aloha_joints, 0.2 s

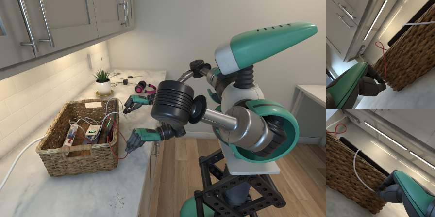R joints 104 73 -118 125 -22 -38 110, 564 -188 1010, 69 20 -70, 67 19 72, 0, tips 14 43 125, 18 52 126, 7 45 63, -10 43 56, -22 42 51. L joints 124 13 -134 128 35 -108 136, 480 104 997, 62 34 -71, -69 -18 -70, 0, tips 16 -40 125, 17 -51 125, 6 -45 63, -10 -43 56, -22 -42 51. Torso joints 257. Base. Camera 306 673 1494, 5 -88 -47, -100 -6 1
[2.170, 0.231, -2.334, 2.242, 0.610, -1.890, 2.367, 0.00, 0.016, -0.040, 0.125, 0.017, -0.051, 0.125, 0.006, -0.045, 0.063, -0.010, -0.043, 0.056, -0.022, -0.042, 0.051, 1.814, 1.270, -2.055, 2.181, -0.388, -0.661, 1.926, 0.00, 0.014, 0.043, 0.125, 0.018, 0.052, 0.126, 0.007, 0.045, 0.063, -0.010, 0.043, 0.056, -0.022, 0.042, 0.051, 0.257, 0.000, 0.000, 0.000]

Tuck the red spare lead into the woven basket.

[2.170, 0.231, -2.334, 2.241, 0.610, -1.890, 2.367, 0.00, 0.016, -0.055, 0.120, 0.019, -0.038, 0.121, 0.006, -0.045, 0.063, -0.010, -0.044, 0.055, -0.021, -0.041, 0.051, 1.814, 1.270, -2.055, 2.181, -0.388, -0.661, 1.926, 0.00, 0.016, 0.057, 0.120, 0.019, 0.037, 0.120, 0.007, 0.045, 0.063, -0.010, 0.043, 0.056, -0.021, 0.042, 0.051, 0.257, 0.000, 0.000, 0.000]
